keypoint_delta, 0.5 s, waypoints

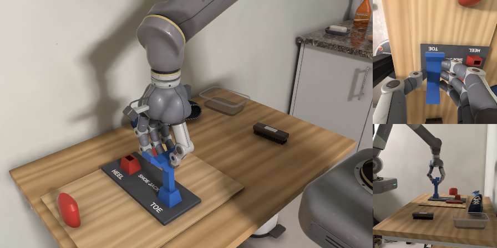R -48 430 626, -3 100 2, -66 -3 75, 26, tips 0 -29 175, 30 21 178, 0 21 178, -30 21 178. Base. Camera 588, 0 49 87, 100 1 0

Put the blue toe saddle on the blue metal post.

R500504500490499511510500488t500524491i500486495m500487496r500487496 B500500500
